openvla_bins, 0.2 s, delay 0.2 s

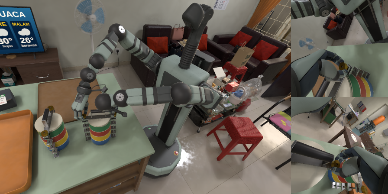R -305 90 724, -14 72 68, -30 62 -73, 19, tips 12 23 104, 20 55 105, 5 56 105, -8 35 47. L -164 86 763, -15 72 67, -11 67 -74, 19, tips 13 -24 104, 20 -56 106, 5 -56 105, -8 -36 47. Base. Camera 810, 15 -73 -67

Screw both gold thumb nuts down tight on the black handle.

128 128 128 132 108 109 68 128 127 128 128 129 128 128 129 128 128 128 128 128 128 128 132 108 110 69 128 129 128 128 127 128 128 126 128 128 128 128 128 128 128
